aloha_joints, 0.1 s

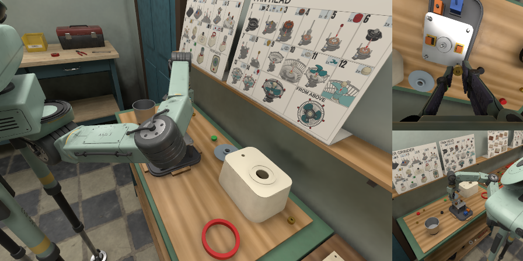R joints 52 104 -73 111 -71 100 -132, 656 47 162, 0 0 -100, -26 96 0, 19. Torso joints 619. Base. Camera 365 -591 615, 40 71 -58, 88 -47 3
[0.903, 1.809, -1.275, 1.943, -1.241, 1.751, -2.303, 0.16, 0.619, 0.000, 0.000, 0.000]

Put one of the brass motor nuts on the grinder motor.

[0.902, 1.805, -1.281, 1.945, -1.243, 1.749, -2.299, 0.09, 0.619, 0.000, 0.000, 0.000]
